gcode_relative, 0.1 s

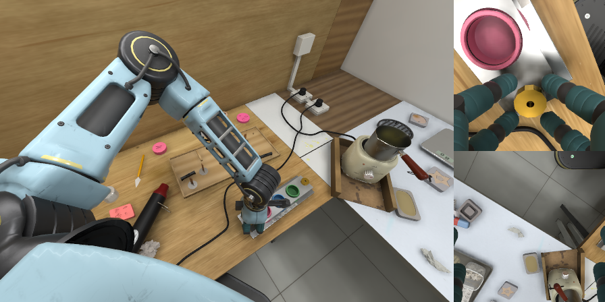R 271 -412 470, 0 0 -100, 0 100 0, 112, tips 19 -66 131, 19 66 131, -19 66 131, -19 -66 131. L 323 52 51, -1 0 -100, -89 -46 1, 19, tips 18 17 131, 19 -17 131, -19 -17 131, -19 18 131. Base. Head 26 51. Camera 120 31 627, 56 27 -78, 44 -90 0

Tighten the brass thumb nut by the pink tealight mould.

T2 G91 G1 X0.0 Y0.0 Z0.0 A-0.1 B0.0 C12.0 S18.5
